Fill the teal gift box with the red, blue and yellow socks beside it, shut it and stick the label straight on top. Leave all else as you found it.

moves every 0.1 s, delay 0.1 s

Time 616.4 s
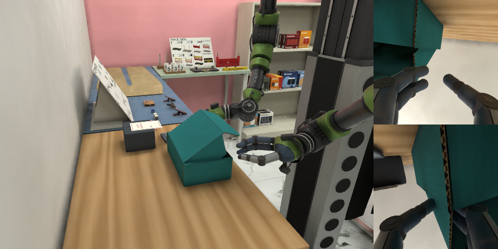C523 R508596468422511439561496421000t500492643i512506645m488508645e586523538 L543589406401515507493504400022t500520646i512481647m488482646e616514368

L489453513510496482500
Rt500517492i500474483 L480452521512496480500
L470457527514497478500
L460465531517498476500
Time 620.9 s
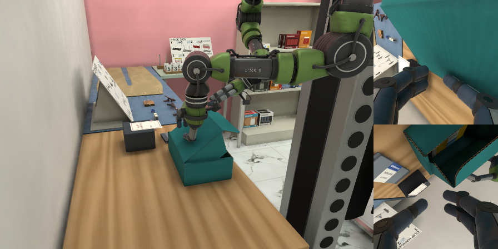C523 R529579485420537453519441422023t500479645i512519646m488520646e574507573 L501587439476575562527567430021t500520645i512481647m488482646e596525411

R528493460481520471500
R522495452481521471500
R517497446481521472500
R511498442482521473500
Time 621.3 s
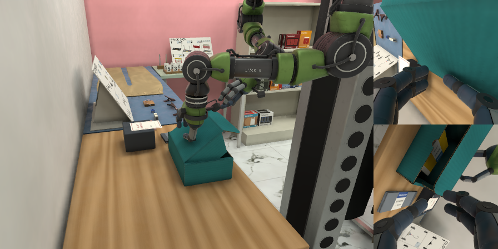C523 R538577474425553460481425437023t500479645i512519646m488520646e576511568 L501587439476575562527567430021t500520645i512481647m488482646e596525411

R506499442483520476500
R502499450486517481500
R499499462489513486500 Lt500503500
R499500478 Lt500503501
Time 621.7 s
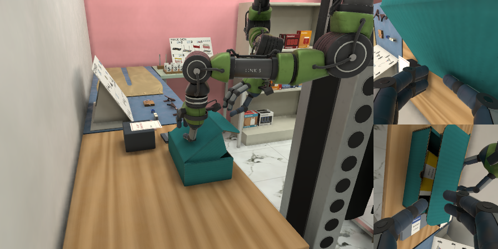C523 R541577456433565464449424459023t500479645i512519646m488520646e581518554 L501587439476575562527567430021t500520645i512481647m488482646e596525411

R500500490
R501500497499501498500 Lt500503501
hold
hold
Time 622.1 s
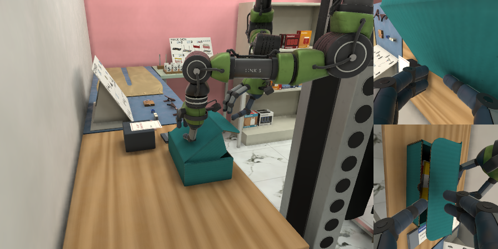C523 R540577450435568465441426467023t500479645i512519646m488520646e582520549 L501587439476575562527567430022t500520646i512481647m488482646e596525411

hold
R501502499t500495500i500506500m500505500
R500506499 L502500501
R499511498
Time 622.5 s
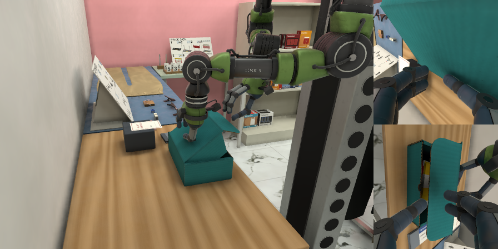C523 R540577450436568465440427467028t500477645i512522646m488522646e582520548 L501587439476575562527567430022t500520646i512481647m488482646e596525411

R497515497499500500500 L503500500500501500500
R497517497
R496518497499501501500 L503500500
R496518497499502502500
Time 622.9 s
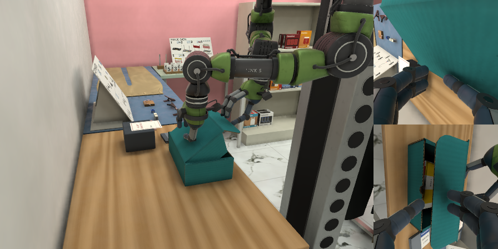C523 R539582450436568465440427468034t500474645i512525646m488525646e583520547 L502587439477575562526567430022t500520646i512481647m488482646e596525411

R495518497498503503500
R494516497498503504500 L503499501
R493515497498503504500 L505498501
R492513497498503503500 L506496501
